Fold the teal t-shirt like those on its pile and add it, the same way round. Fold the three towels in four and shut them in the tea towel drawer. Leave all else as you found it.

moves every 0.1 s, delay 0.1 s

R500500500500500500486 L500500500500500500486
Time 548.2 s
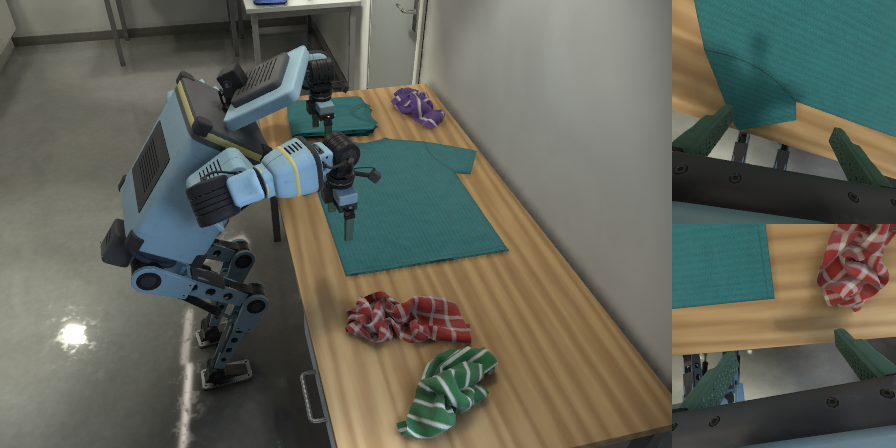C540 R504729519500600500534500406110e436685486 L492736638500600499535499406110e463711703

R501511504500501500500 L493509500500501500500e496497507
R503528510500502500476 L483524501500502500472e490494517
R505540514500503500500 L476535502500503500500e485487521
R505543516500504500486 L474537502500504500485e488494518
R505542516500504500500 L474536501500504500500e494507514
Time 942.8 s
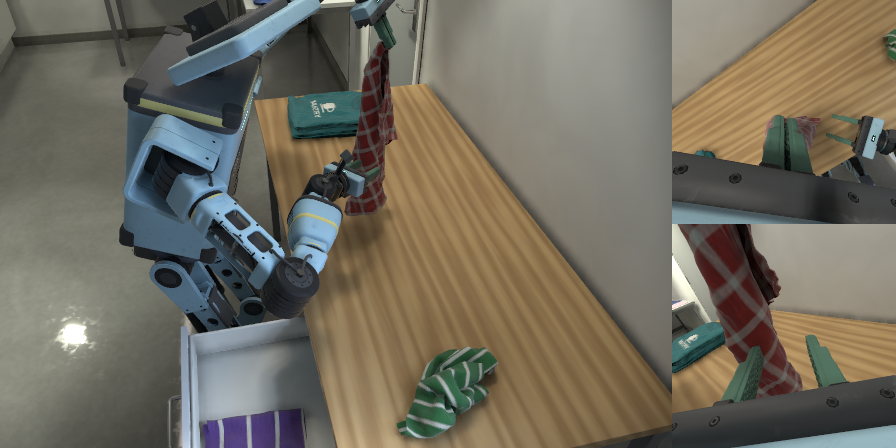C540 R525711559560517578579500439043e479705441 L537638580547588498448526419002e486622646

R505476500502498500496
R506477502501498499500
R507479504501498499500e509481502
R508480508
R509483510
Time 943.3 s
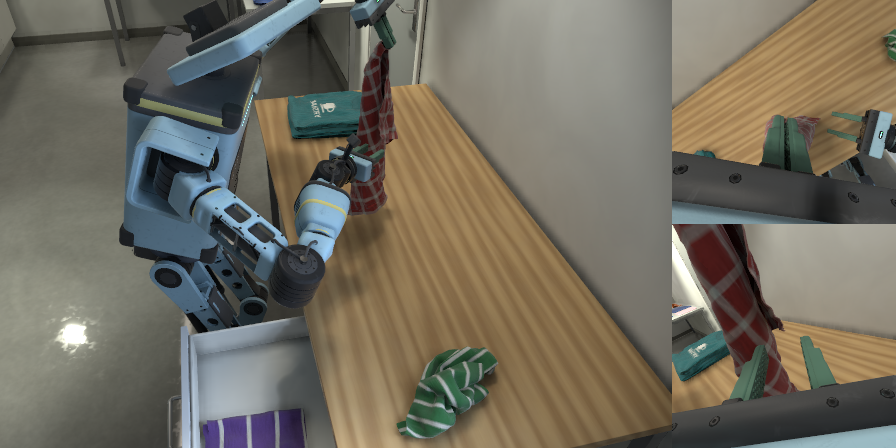C540 R528698560557514581581500442038e482696440 L537638580547588498448526419002e486622646

R506491507
R502497502
hold
hold
hold
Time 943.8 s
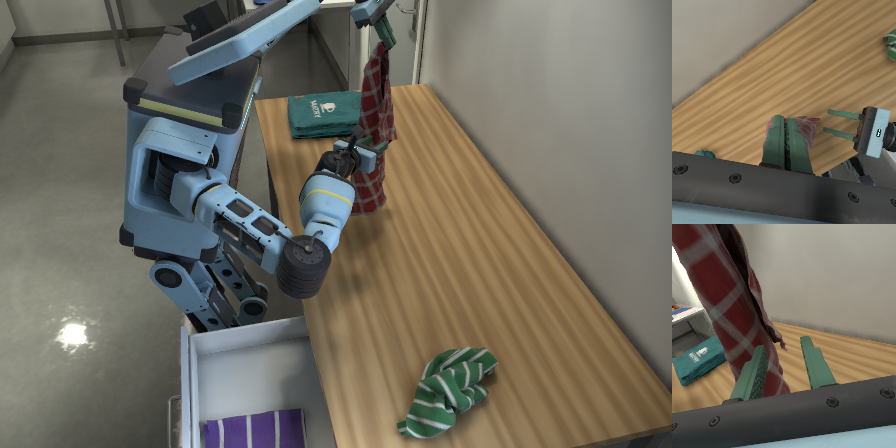C540 R530695563557514581582500442038e486692442 L537638580547588498448526419002e486622646

hold
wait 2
R505501507500500500497
R510503514
R512503518500500500494
R510503517
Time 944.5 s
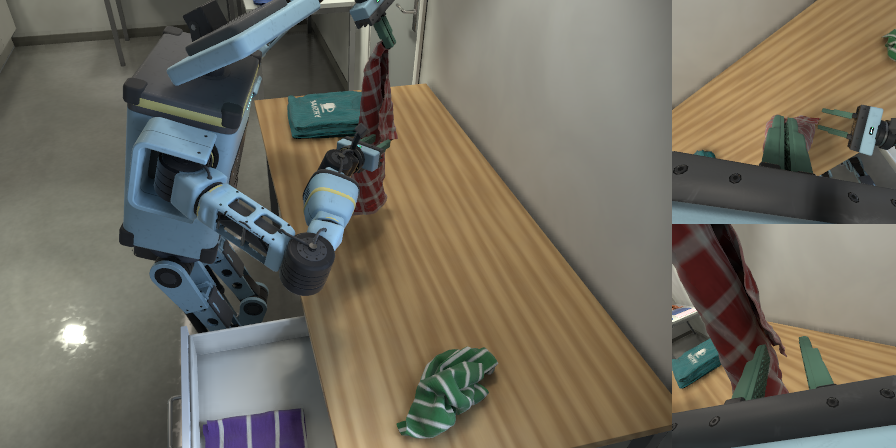C540 R533696566557514581582500442030e487693445 L537638580547588498448526419002e486622646

R506501510
hold
hold
R500500500500500500484
hold
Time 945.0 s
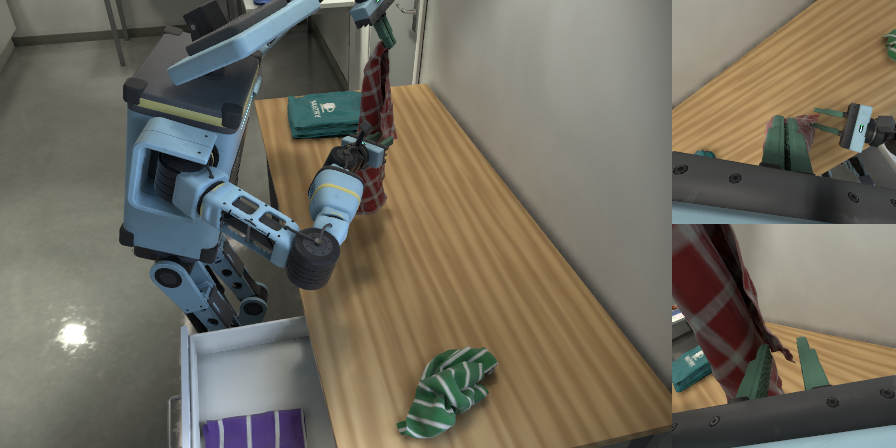C540 R536696570557514581582500442023e490694450 L537638580547588498448526419002e486622646

hold
hold
R500500499500500500493
R500500500500500500493
R500500500500500500495
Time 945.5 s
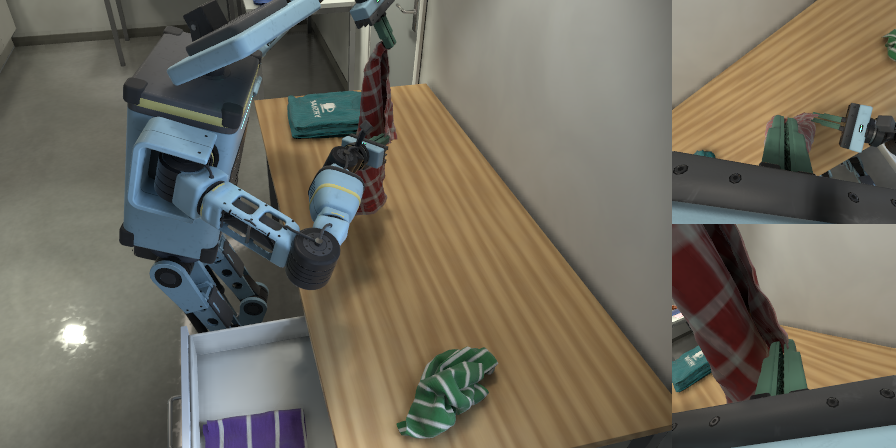C540 R536696570557514581582500442004e490694450 L537638580547588498448526419002e486622646

hold
hold
hold
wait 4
R499499497498500500500 L500500500499499500500
R499498494497500501500 L499500501499497501500
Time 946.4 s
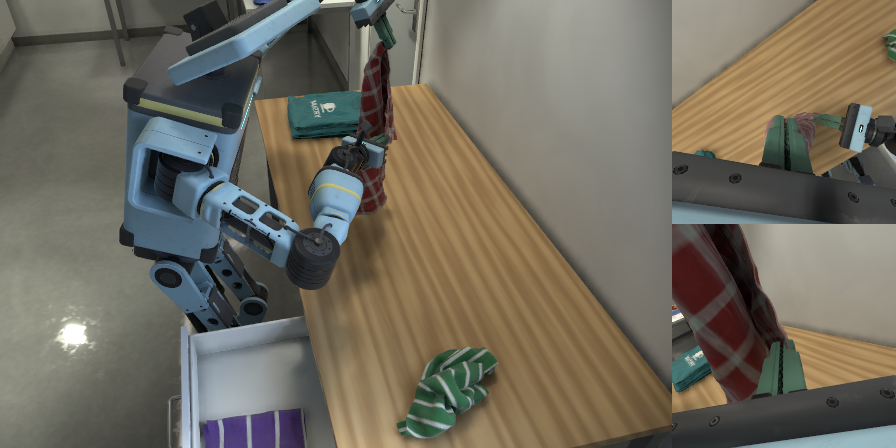C540 R536696570557514581582500442002e490694450 L537638580547588498448526419002e486622647

R498497491495499501500 L498501502498495501500
R497496489493499501500 L497501502498494501500
R497495486490499502500 L497502503497492501500
R497494483488498502500e498451487 L497502503496490501500
R496492479486498502500 L496503503495488502500
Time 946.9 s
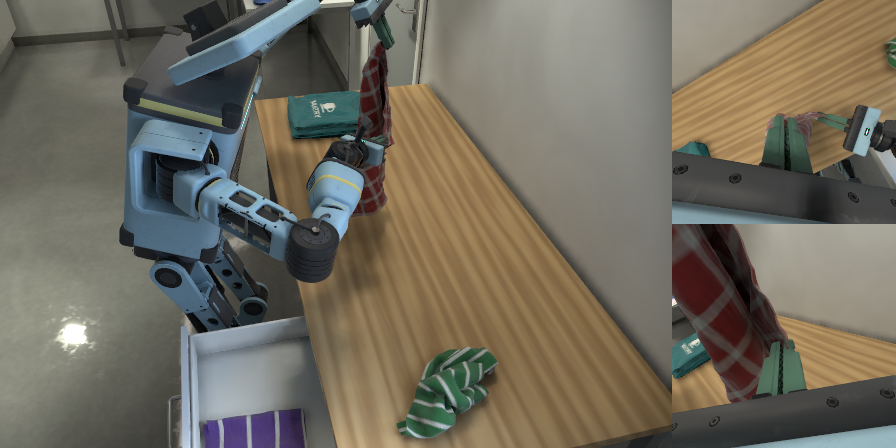C540 R534694565556524579582496443002e490682445 L536639581546589499456522413003e486622647

R495490477485498503500 L495503503494487502500
R495490476484497503500 L495505504494486502500
R496488476484497503500 L495505504495486502500
R495488477484498503500 L495505503495486503500
R495488478484498503500 L495506502494486503500
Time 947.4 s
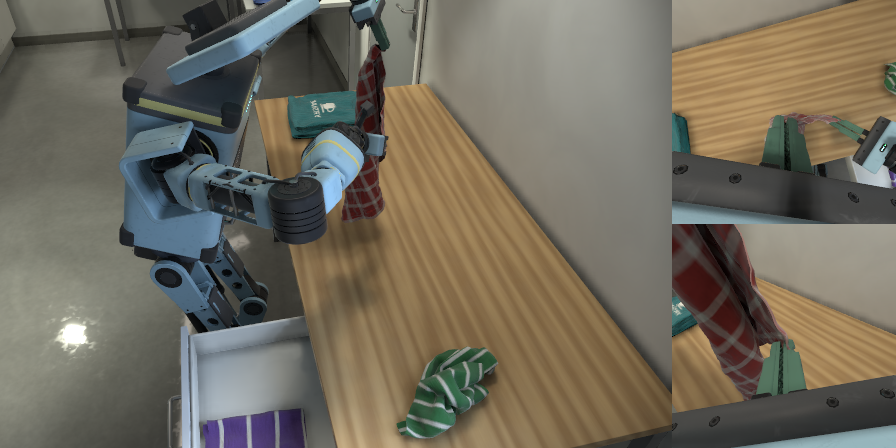C540 R531689553551547572585486450002e484652439 L534641583542591501478511403003e485622648

R496487478484498503500e479452503 L495507501494485502500
R496486479484499503500 L495507501494486502500
R495485480484498503500 L495507500494486502500
R495486480484498503500 L496509500495486502500
R495485480484498503500 L496509499495486502500
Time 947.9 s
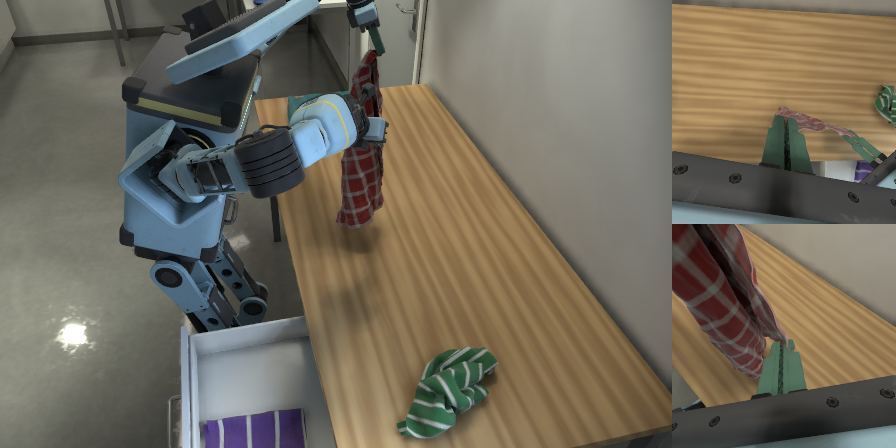C540 R529682541545569557588478458002e474630440 L531645583538593502504500400003e485622650

R495485481484498503500 L495509498494486502500
R495484482484497503500 L495509498494486502500
R495483483484498503500e493484509 L495510498494486502500
R496483483485498503500e493483511 L495510497494486502500e499500501
R496483484484498503500e496486511 L495511496495486502500
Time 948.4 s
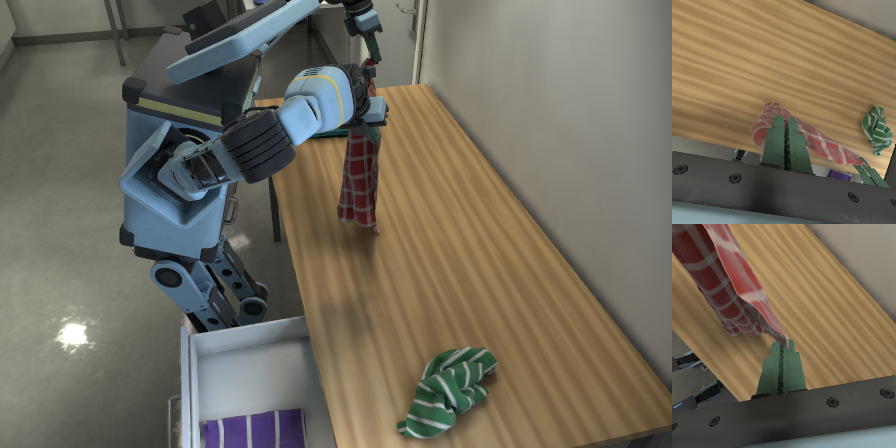C540 R525673531538585536591473469002e470623443 L528650582534594501530491405003e485624650

R495481484484498503500e500490511 L495509495495486502500
R495483485485498503500e503494511 L495512495494487502500
R496485487486498503500e502494510 L496511495494488502500
R497486490487498502500e503495511 L496510495495489502500
R497487492490499501500e504497509 L496507495497491501500
